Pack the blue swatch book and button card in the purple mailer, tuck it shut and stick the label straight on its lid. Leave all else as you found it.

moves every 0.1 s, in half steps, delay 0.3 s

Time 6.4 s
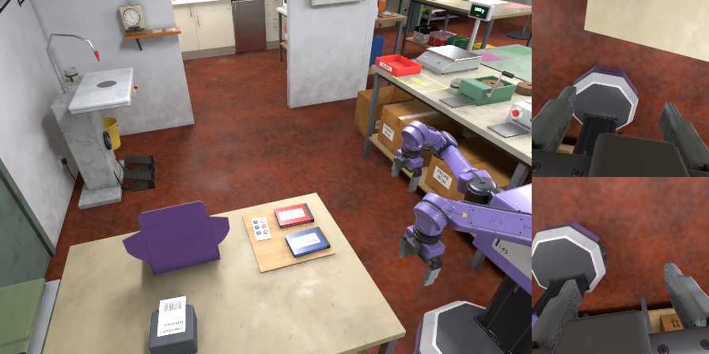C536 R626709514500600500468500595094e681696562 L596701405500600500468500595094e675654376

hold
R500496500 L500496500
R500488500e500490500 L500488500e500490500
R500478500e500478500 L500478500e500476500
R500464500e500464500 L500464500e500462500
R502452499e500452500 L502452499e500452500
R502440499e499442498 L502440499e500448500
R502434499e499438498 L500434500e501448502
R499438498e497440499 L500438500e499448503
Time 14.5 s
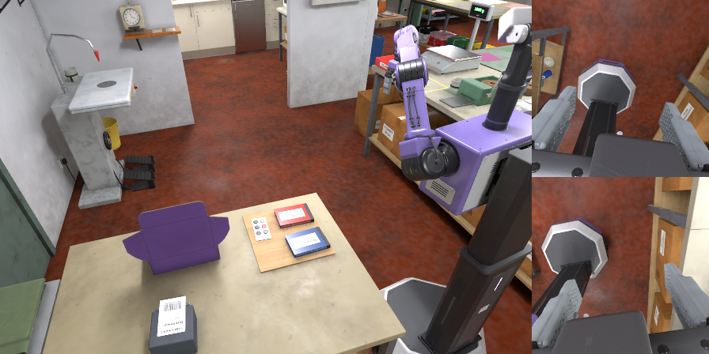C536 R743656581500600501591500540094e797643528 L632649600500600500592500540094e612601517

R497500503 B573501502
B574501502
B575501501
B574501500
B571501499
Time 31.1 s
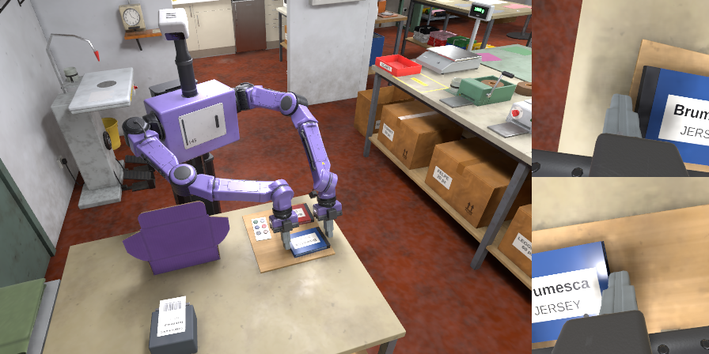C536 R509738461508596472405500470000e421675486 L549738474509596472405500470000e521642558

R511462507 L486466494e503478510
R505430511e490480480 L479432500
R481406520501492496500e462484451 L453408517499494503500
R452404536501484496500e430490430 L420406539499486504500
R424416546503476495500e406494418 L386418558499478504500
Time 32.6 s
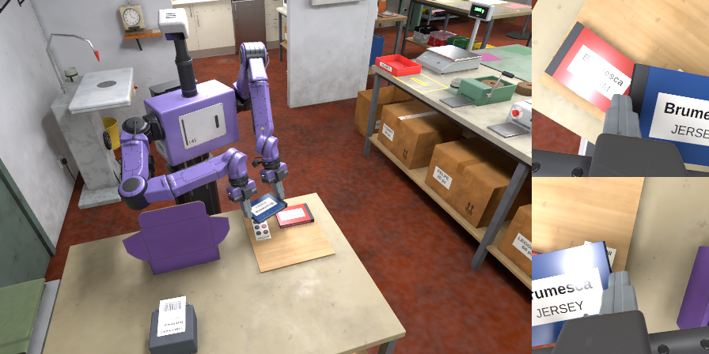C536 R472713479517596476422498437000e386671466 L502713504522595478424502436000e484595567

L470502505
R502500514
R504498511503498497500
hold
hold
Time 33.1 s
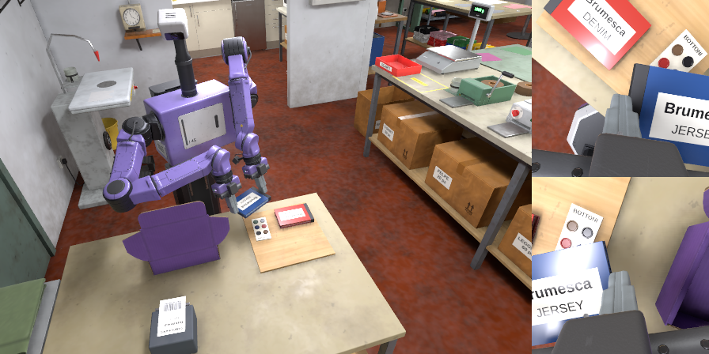C536 R461714485520596478430498429000e374672464 L488714514524595481431503428000e468591570

hold
B499500493
B498500479
B496500463
L484496490 B494500450
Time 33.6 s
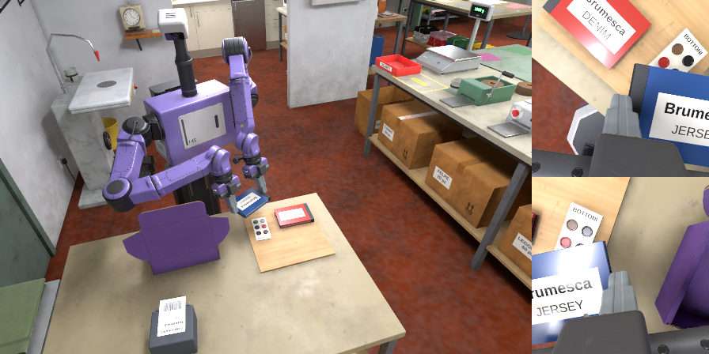C536 R461714485519596478430498429000e374672464 L488714514523595481431503428000e468591570

B493500439
R503498510 L486496490 B492500430
B492501424
B491501422
B491501423
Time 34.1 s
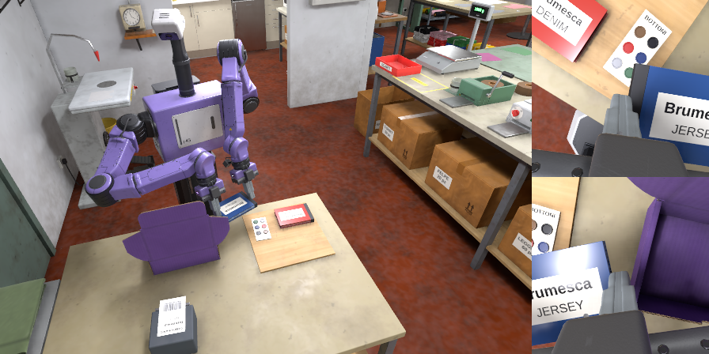C536 R446714481516596476421498439000e357671472 L476714506520596478422503438000e464591564

R507496510 B492501429
B493500436
L488498495 B494500447
B495500459
R513498507 B497500473
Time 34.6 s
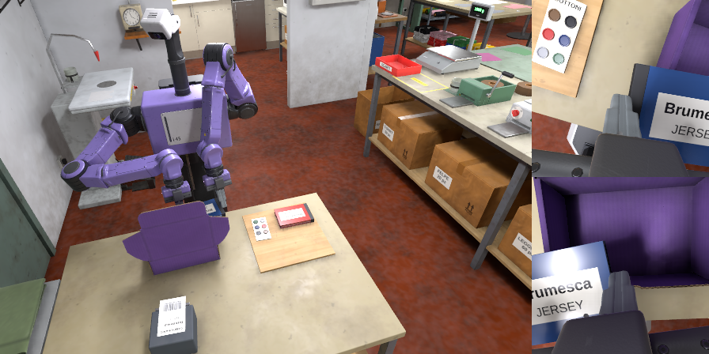C536 R411714479509596472407498464000e326672495 L448713494513596474407503463000e455591554

L489498497
R514498506 L491498497
hold
hold
R511498507
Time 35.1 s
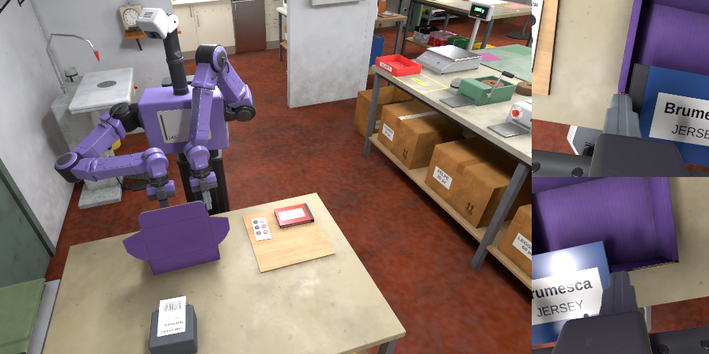C536 R399713481506596471403498474000e313671508 L437714492510596472404503473000e449591550

hold
hold
hold
R505506455 L480504443e531520453
R498514404 L473512391e546544412
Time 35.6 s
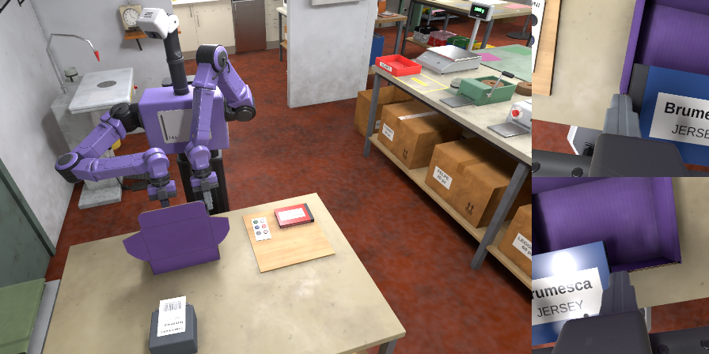C536 R400713481506596471403498474000e314671508 L437714492510596472404503473000e449591550

R494532372 L471532358e543568388
R496552378 L472552362
R500578420 L477576407e501580416
R504592465 L481590453e494576433
R510590497 L486588488e491564450
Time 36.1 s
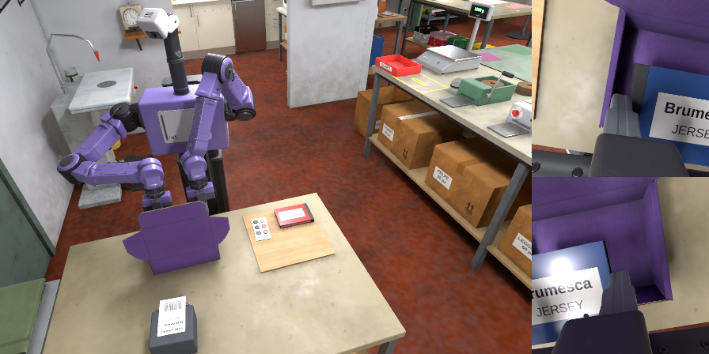C536 R398717465505596472403498474000e315673508 L435717476510596473404503473000e454597539

R510576505 L487576498e491552463
R513558507 L487558498e492540475
R512544505 L486542496e493530483
R511526507 L487524498
hold
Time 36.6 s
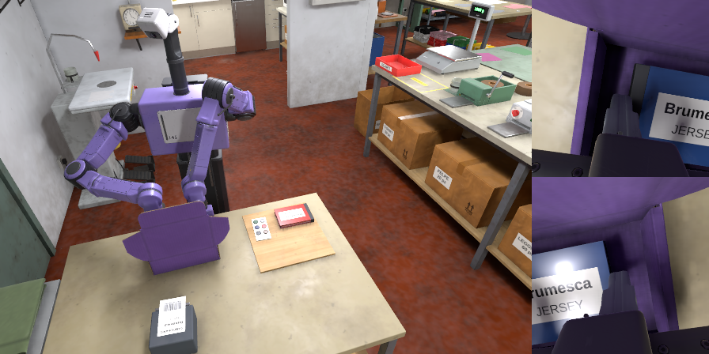C536 R396735457506596471403498474000e318681509 L434735468510596473404502473000e454612524

L487500498
hold
hold
R501500504 L500500500e512498498
R490490501 L511490503e527490500
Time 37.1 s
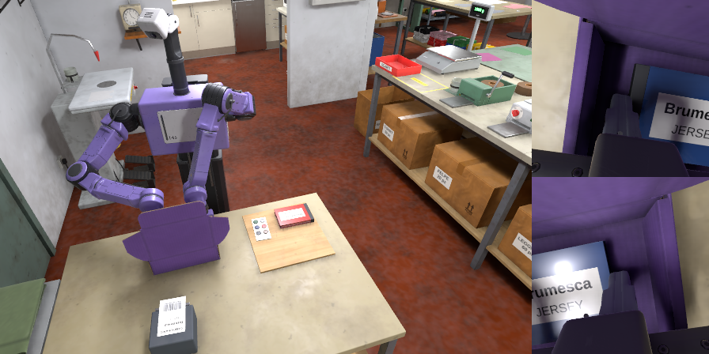C536 R396739457506595471403498474000e318683510 L434739468510596473404502473000e453616522

R487444500e483480499 L513450502e548464512
R489390497e482458489 L513402502e562438531
R490354495499494498500e483442484 L514368504e568420550
R483348493500484500500e481438485 L527366513503502501500e578422557
R472370484499458498500e468450499 L565400526511502503500
R459394475499432496530e460466512 L600442540520504504540
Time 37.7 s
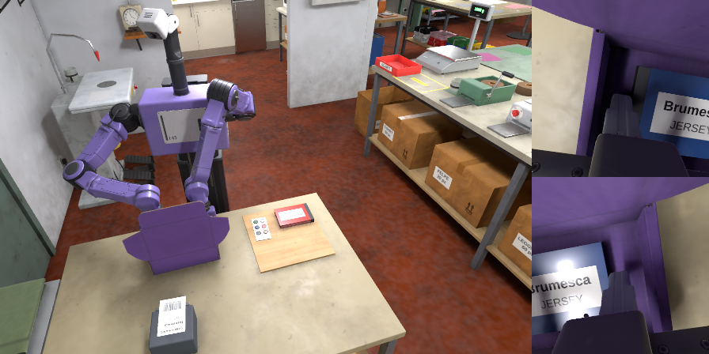C536 R395732457508596472404500474000e315680510 L436732468508596472404501474000e460611524

R451414469498412494500e458480519 L629478550525504505540
R446420467496406495500e462484520 L639494556525506507540
R444424467496404495500e476484512 L642500559525506507539
R442424468496404495500e488474502 L640502559525506505500
R447434464496404493500e500468492 L635518559525506505500
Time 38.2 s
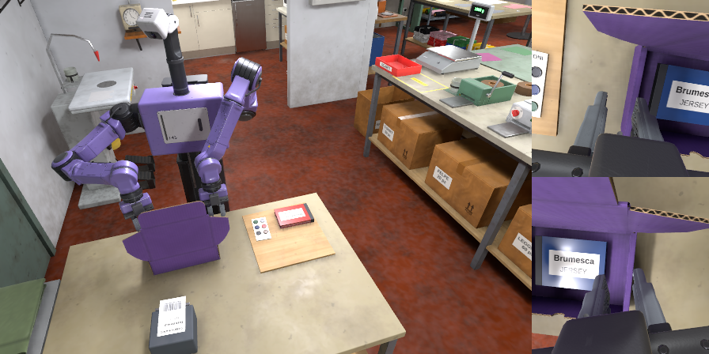C536 R388705453519595475418502443030e309671511 L450713474506598479403500476041e482600534

R458446459497406490500 L623538552523504506500
R479470446497408482500e541476469 L589578537518504503500
R499492435497412476500 L550606520
R510508438497428476500 L519606509
R512514450496446480500 L505584503
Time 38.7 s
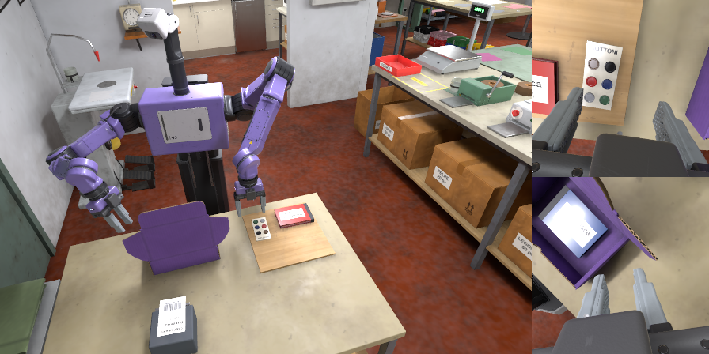C536 R377690446536593493475502403030e306666511 L479715485500600496402499480080e509605544

R508510472496470489500 L501546502
hold
hold
hold
hold
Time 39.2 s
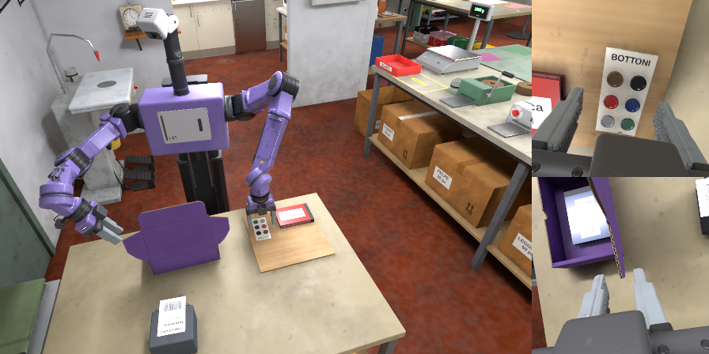C536 R377690435548587513525501403030e320663503 L486733487500600500402500481080e510614536

hold
hold
L498522501e501516489
L496540501
L496548499500498500500
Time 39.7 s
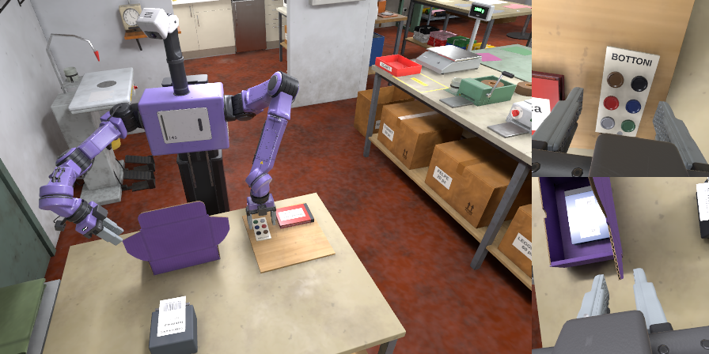C536 R378690434548587513526500403030e320663503 L486734488500600500402500481080e510614536

L497534499
L497518499
hold
L501508502
hold
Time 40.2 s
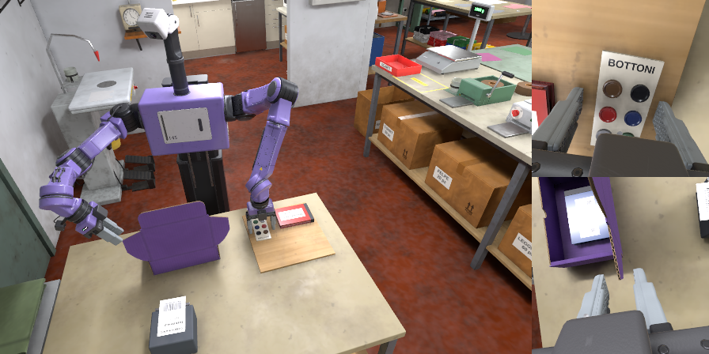C536 R378690435548587513526500403030e320663503 L485740488500600500402500480080e509618532

hold
L501504502
L501500502
hold
hold
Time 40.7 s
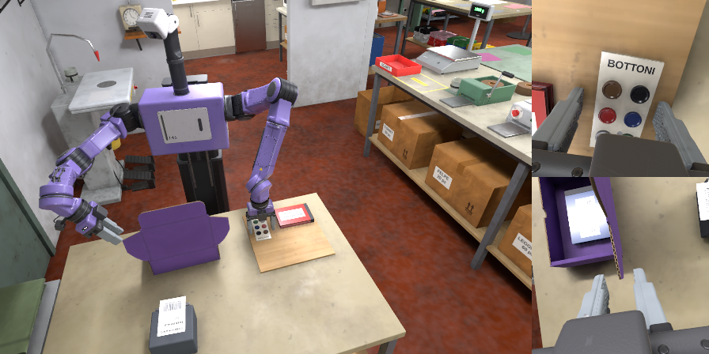C536 R378690435548587513526499403030e320663503 L485740488500600500402500480079e509618532

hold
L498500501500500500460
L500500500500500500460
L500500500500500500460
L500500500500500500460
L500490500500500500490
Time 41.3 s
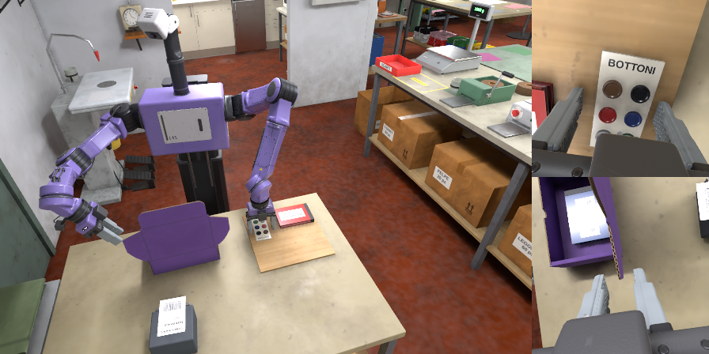C536 R378690435548587513526500403030e320663503 L485740488500600500402500480080e509618532

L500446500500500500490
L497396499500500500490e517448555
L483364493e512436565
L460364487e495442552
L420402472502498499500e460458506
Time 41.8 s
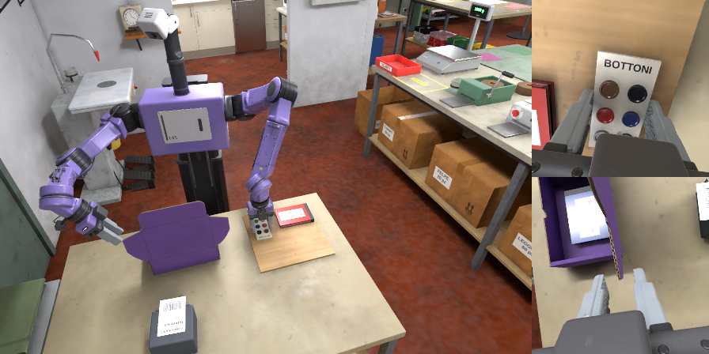C536 R378690434548587513526500403030e320663503 L485738488500600500402500480057e509617533

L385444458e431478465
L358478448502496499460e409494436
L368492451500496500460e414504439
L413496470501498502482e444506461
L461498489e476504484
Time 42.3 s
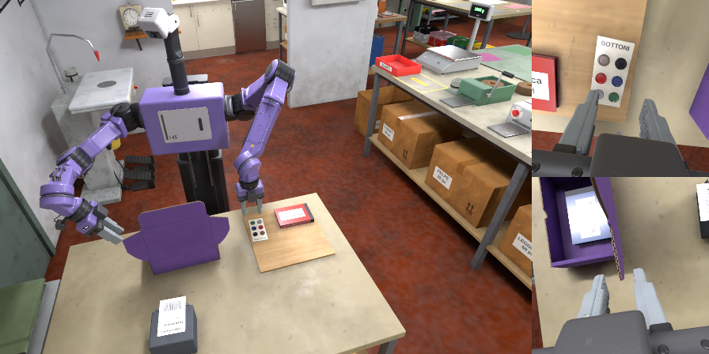C536 R378690435548587513526499403030e320663503 L474714484500600500402500479047e505606540

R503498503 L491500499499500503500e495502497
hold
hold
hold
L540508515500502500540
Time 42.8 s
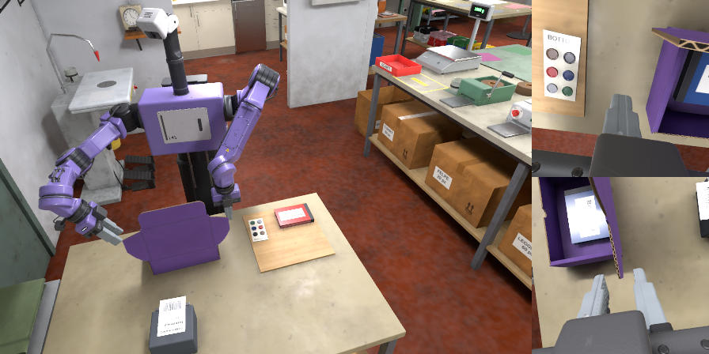C536 R378690435548587513526500403030e320663503 L457713478500600501403500478000e494606532

L585518530500504500540
L618532543500506500540e576506542
L620544544500506500540e576516537
L595568536500504500540e557530514
L562588525e529540487
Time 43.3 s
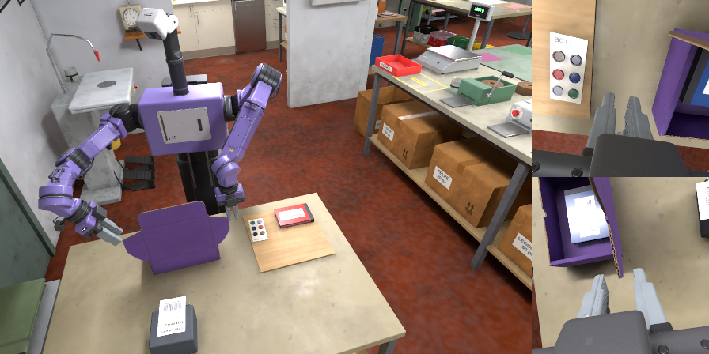C536 R377690434549587513526500403030e320663503 L462715479500600500402500479030e498606534

L531586513e508540470
L514566504e497532470
L504538501
hold
hold
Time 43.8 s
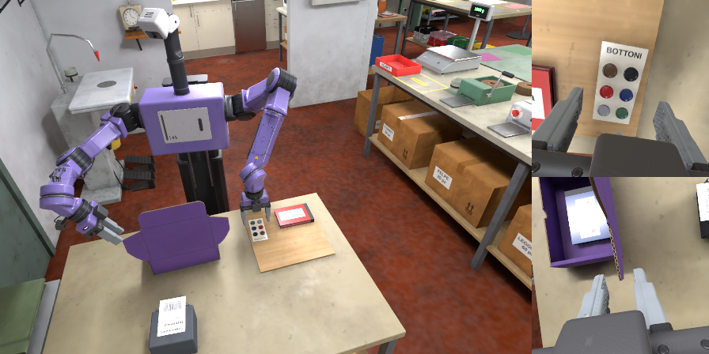C536 R378690435548587513526500403030e320663503 L481729486500600500402500481080e508612536

hold
hold
L500518500
L500534500
L501538502
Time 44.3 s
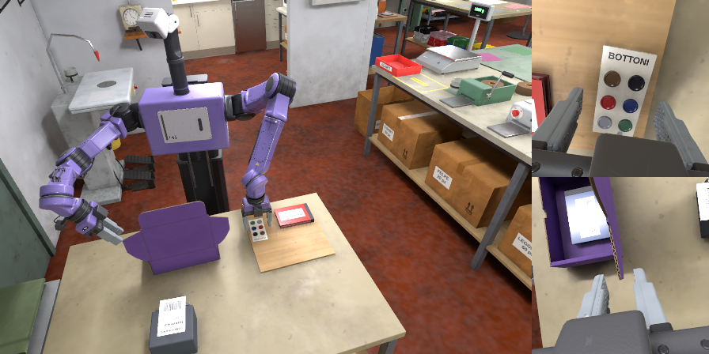C536 R378690435548587513526500403030e320663503 L482734486500600500402500481080e508615534

L500528500
hold
L500506500
hold
hold
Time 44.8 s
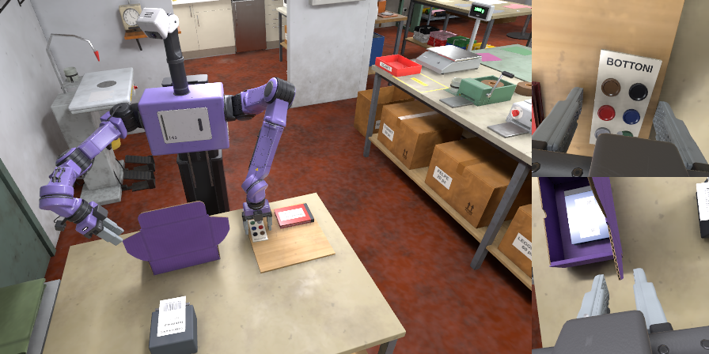C536 R378690435548587513526500403030e320663503 L482740486500600500402500481080e507617531

L500500500
L500500500500500500460
L500500500500500500460
L500500500500500500460
L500500500500500500490
L500494500500500500490
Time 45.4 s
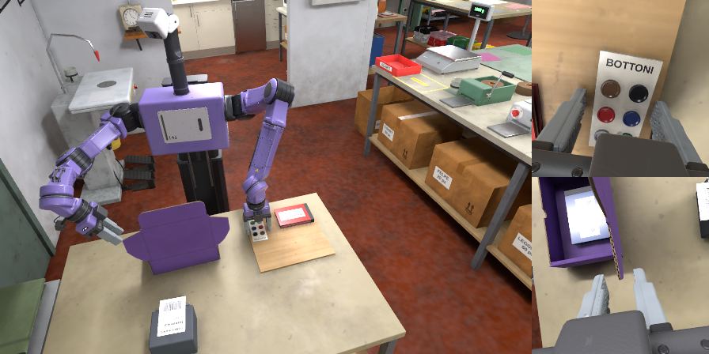C536 R378690435548587513526500403030e320663503 L482740486500600500402500481073e506618530

L500472500500500500490
L498440501e513470534
L496398501e517450555
L487372498e511440564
L451378484e485446538
L411408469502498499500e451462498
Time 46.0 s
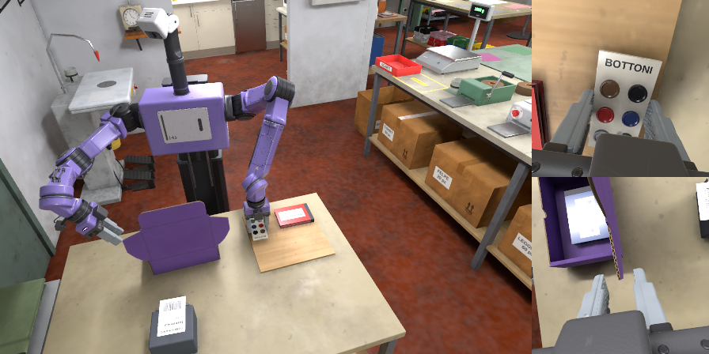C536 R378690434548587513526500403030e320663503 L482736486500600500402500481057e507616532

L373448455502496499500e422482459
L354476447502494499500e406498439
L347492445e398512433
L345496445499496503500e395522438
L346498447499494503500e392530443
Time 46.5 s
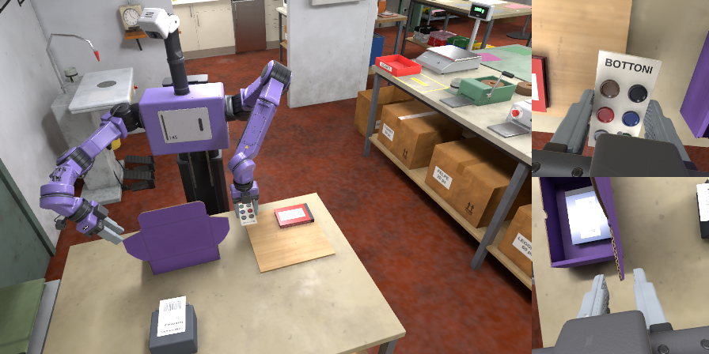C536 R378690435548587513526499403030e320663503 L470714482501600500402500480057e502606538

L345498445e392538450
L345504445498494501500e389548453
L352518447
L385562460498496501500
L425602473
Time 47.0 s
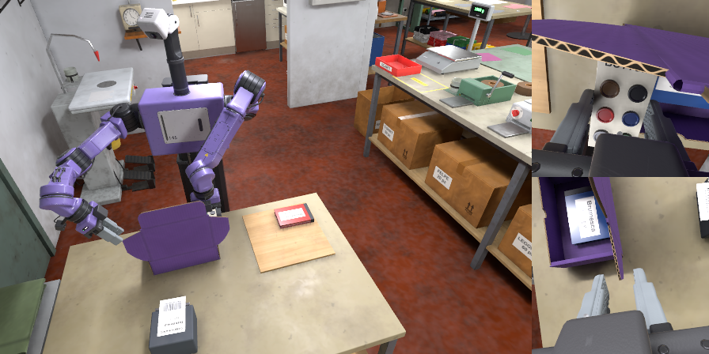C536 R378690435548587513526500403030e320664503 L437713471501600501403501476057e479610525

L465612488
L487596493
L499568498
L502548499
L500526500
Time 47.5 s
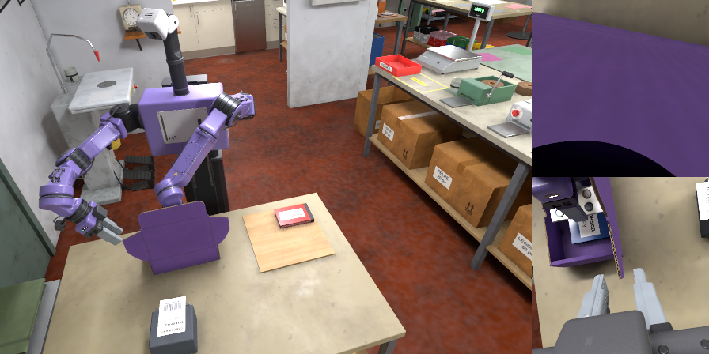C536 R377690435548587513526500403030e320664503 L414727463501600501404501474057e460626516

hold
hold
hold
hold
L500500500500500500519
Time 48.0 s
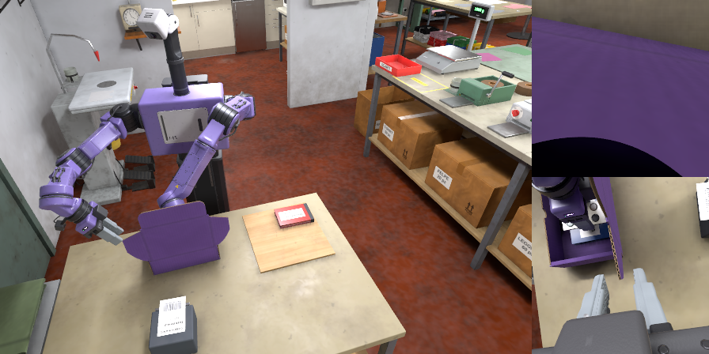C536 R378690435548587513526500403030e320664503 L414737463501600500403501474057e458632514

hold
hold
hold
L503470501e513484502
L503416501
L512370505499492509500
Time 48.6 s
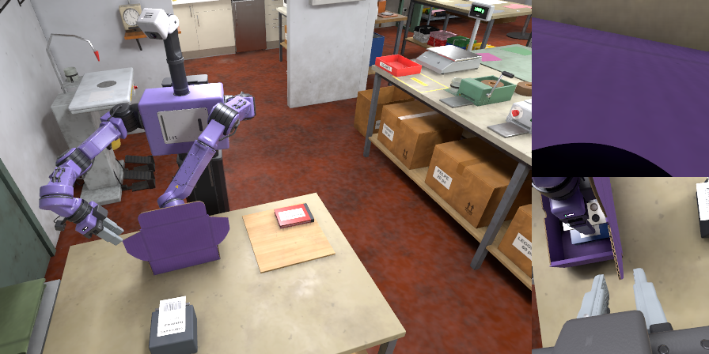C536 R378690435548587513526500403030e320664503 L414737463501600500403501474076e458632514

L530352516496482522500
L559360528493466540460e634390561
L586376540490450555460e680404582
L602390546488440569460
L610394545486434576489
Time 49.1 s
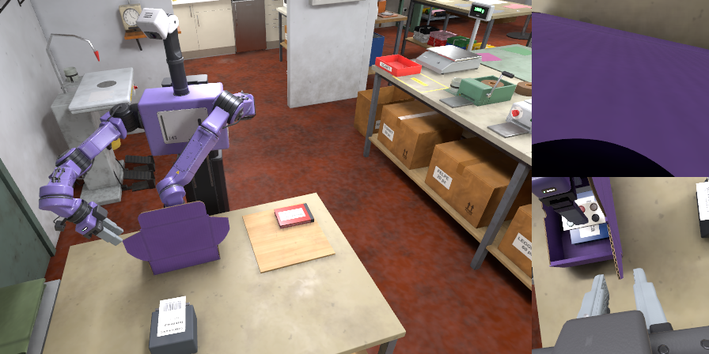C536 R377690434548587513526500403030e320664503 L416720464496600499405496470076e464620518

L599400534498434576500
L576412516519436576500
L555426494542440575500
L542434474557444575500
L538438461562446573500
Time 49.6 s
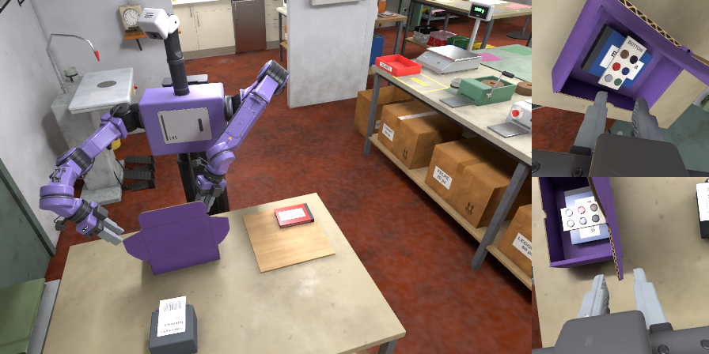C536 R378690435548587513526500403030e320664503 L436695471455587480437453438030e505606540

L535438458565448574500
L532440455562448573500
L529444451559450570500
L518460444546460555500
L502482439529476533500e494532466
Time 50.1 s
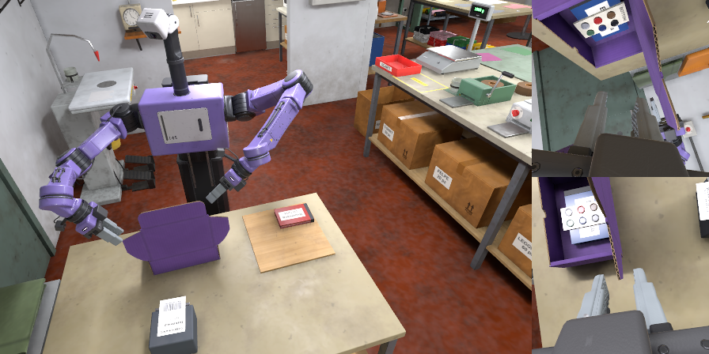C536 R378690434548587513526500403030e320664503 L446680467423561481496466406030e524619548

L490498447511490515500
L487502466
hold
hold
L501500502500500500500
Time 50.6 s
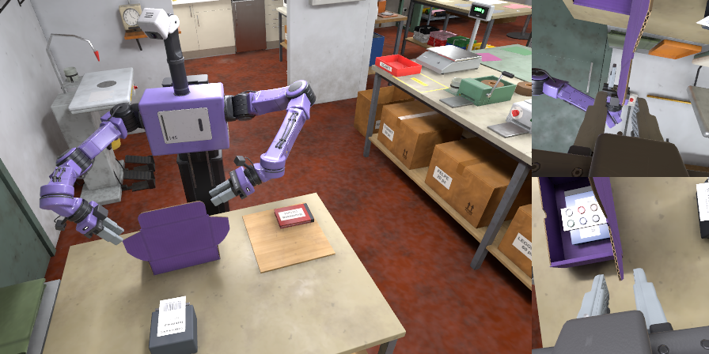C536 R378690435548587513526500403030e320664503 L449673455411538476526500403030e526627544

hold
hold
L500500500
R505514503 L485506498
R516538505e497510503 L460516492
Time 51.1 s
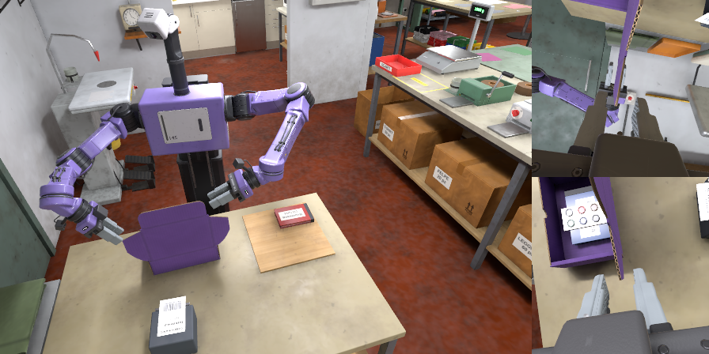C536 R378690435548587513526500403030e320664503 L448673454411537475526500404030e525628542

R523554507500498500500e499514503 L441524487
R523552506 L443524486
R514534504 L462518491
R508516504
R503504503500500500470 L496500499500500500470
